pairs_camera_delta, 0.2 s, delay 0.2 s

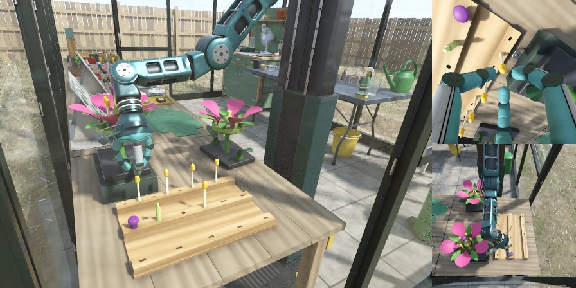R -222 61 729, -8 88 47, -46 -45 77, 28, tips 0 -22 152, 19 11 152, -19 11 152. Base. Camera 509, 4 -91 -41

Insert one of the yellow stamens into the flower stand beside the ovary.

position x=-1 y=+27 z=+14 grip=-1 thumb thumb_x=+0 thumb_y=+0 thumb_z=+0 index index_x=-1 index_y=+0 index_z=+0 middle middle_x=+0 middle_y=+0 middle_z=+0
